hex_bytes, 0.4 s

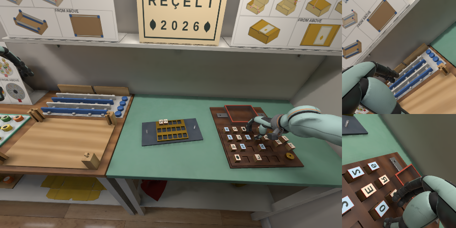R 358 455 357, 0 100 0, -21 0 98, 30, tips 12 18 105, 20 61 106, 5 60 106. L -353 180 274, 0 100 0, 13 0 -99, 81, tips 13 10 103, 18 -89 104, 3 -90 105. Base. Camera 509, 2 70 71, 100 -3 0

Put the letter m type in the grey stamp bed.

42863A8028088067D6A058008008008008008008008008008037FD800800800800000800800800800800800800800800800800800
